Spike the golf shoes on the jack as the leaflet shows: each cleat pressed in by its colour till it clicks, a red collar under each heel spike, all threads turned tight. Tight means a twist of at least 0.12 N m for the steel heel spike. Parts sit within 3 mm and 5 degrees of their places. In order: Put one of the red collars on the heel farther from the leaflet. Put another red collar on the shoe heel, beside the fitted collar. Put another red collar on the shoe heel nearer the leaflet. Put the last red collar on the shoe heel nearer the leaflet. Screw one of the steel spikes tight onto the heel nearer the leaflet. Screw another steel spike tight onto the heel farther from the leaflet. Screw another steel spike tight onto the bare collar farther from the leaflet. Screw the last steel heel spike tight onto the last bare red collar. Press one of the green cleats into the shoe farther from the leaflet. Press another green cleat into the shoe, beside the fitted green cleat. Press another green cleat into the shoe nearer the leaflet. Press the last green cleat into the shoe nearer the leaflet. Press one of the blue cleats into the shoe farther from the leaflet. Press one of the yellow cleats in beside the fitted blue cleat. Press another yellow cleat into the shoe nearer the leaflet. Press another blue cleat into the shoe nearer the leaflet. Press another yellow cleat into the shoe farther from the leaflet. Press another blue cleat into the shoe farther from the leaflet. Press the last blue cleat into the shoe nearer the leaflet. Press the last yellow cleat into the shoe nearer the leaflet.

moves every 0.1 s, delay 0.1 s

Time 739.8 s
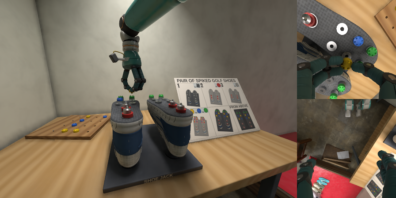C511 R579475257499600500430500572126t500425646i512574647m488574647e607450196 L482509354500600500430500571014t500518629i512485631m488487631e523450291 E546511

L500508501
L500516501
L500516500
L500511500
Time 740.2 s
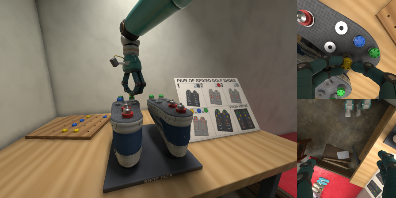C511 R579475257499600500430500572126t500425646i512574647m488574647e607450196 L482513354500600500430500571014t500518629i512485631m488487631e523452291 E546511

L501507500
L500505500
L500504500
L500504500
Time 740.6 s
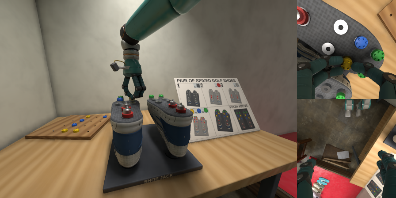C511 R579475257499600500430500572126t500425646i512574647m488574647e607450196 L482517354500600500430500571014t500517629i512485631m488487631e523454291 E546511

hold
hold
hold
L500503500t500492496i500508496m500507496
